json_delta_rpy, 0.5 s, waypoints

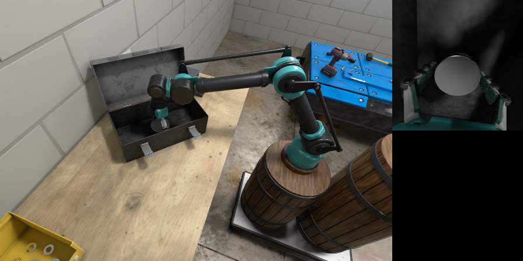R 942 204 23, 0 0 -100, -75 66 0, 97. Camera 608 806 824, 16 -63 -76, -94 -34 8

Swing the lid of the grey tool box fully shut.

{"arm": {"position": {"x": 0.2, "y": 0.0, "z": 21.0}, "rotation": {"roll": 0.1, "pitch": 0.1, "yaw": 0.0}, "grip": 0.92}}
